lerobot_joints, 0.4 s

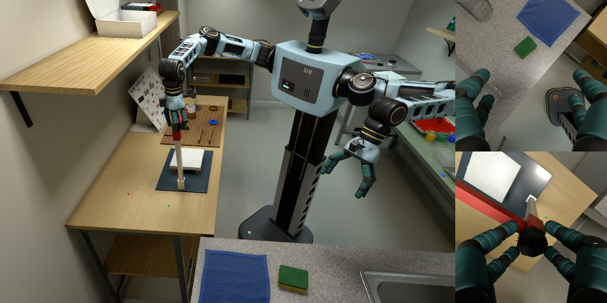R joints 109 30 -114 68 -69 84 133, 583 -207 345, 1 0 -100, 18 98 0, 30, tips 19 -23 131, 19 24 131, -19 24 131, -19 -23 131. L joints 58 109 -51 131 -86 67 -68, 402 389 374, 42 -3 -91, -9 -100 0, 99, tips 19 58 131, 19 -57 131, -19 -58 131, -19 58 131. Torso joints 926. Base. Camera 1031 564 886, -55 -58 -60, -74 67 4
{"right_j1.pos": 109.4, "right_j2.pos": 30.2, "right_j3.pos": -113.7, "right_j4.pos": 67.6, "right_j5.pos": -69.3, "right_j6.pos": 83.8, "right_j7.pos": 133.3, "right_grip.pos": 27, "right_thumb_x.pos": 19.1, "right_thumb_y.pos": -23.0, "right_thumb_z.pos": 130.6, "right_index_x.pos": 18.6, "right_index_y.pos": 23.6, "right_index_z.pos": 130.6, "right_middle_x.pos": -18.6, "right_middle_y.pos": 24.0, "right_middle_z.pos": 130.6, "right_ring_x.pos": -18.6, "right_ring_y.pos": -23.2, "right_ring_z.pos": 130.5, "left_j1.pos": 58.5, "left_j2.pos": 109.4, "left_j3.pos": -50.6, "left_j4.pos": 131.4, "left_j5.pos": -85.8, "left_j6.pos": 66.9, "left_j7.pos": -67.7, "left_grip.pos": 89, "left_thumb_x.pos": 18.6, "left_thumb_y.pos": 57.9, "left_thumb_z.pos": 131.1, "left_index_x.pos": 18.6, "left_index_y.pos": -57.4, "left_index_z.pos": 131.1, "left_middle_x.pos": -18.6, "left_middle_y.pos": -57.6, "left_middle_z.pos": 131.0, "left_ring_x.pos": -18.6, "left_ring_y.pos": 57.9, "left_ring_z.pos": 131.2, "t1.pos": 925.9, "forward.pos": 0.0, "left.pos": 0.0, "turn_left.pos": 0.0}

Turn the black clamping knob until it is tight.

{"right_j1.pos": 108.0, "right_j2.pos": 30.8, "right_j3.pos": -111.0, "right_j4.pos": 67.7, "right_j5.pos": -71.5, "right_j6.pos": 85.0, "right_j7.pos": 77.0, "right_grip.pos": 27, "right_thumb_x.pos": 19.1, "right_thumb_y.pos": -23.0, "right_thumb_z.pos": 130.6, "right_index_x.pos": 18.6, "right_index_y.pos": 23.6, "right_index_z.pos": 130.6, "right_middle_x.pos": -18.6, "right_middle_y.pos": 24.2, "right_middle_z.pos": 130.4, "right_ring_x.pos": -18.6, "right_ring_y.pos": -23.5, "right_ring_z.pos": 130.4, "left_j1.pos": 58.6, "left_j2.pos": 109.5, "left_j3.pos": -50.5, "left_j4.pos": 131.4, "left_j5.pos": -85.7, "left_j6.pos": 67.0, "left_j7.pos": -67.8, "left_grip.pos": 89, "left_thumb_x.pos": 18.6, "left_thumb_y.pos": 57.7, "left_thumb_z.pos": 131.4, "left_index_x.pos": 18.6, "left_index_y.pos": -57.8, "left_index_z.pos": 131.0, "left_middle_x.pos": -18.6, "left_middle_y.pos": -57.8, "left_middle_z.pos": 131.0, "left_ring_x.pos": -18.6, "left_ring_y.pos": 58.4, "left_ring_z.pos": 131.4, "t1.pos": 925.1, "forward.pos": 0.0, "left.pos": -0.1, "turn_left.pos": 0.0}
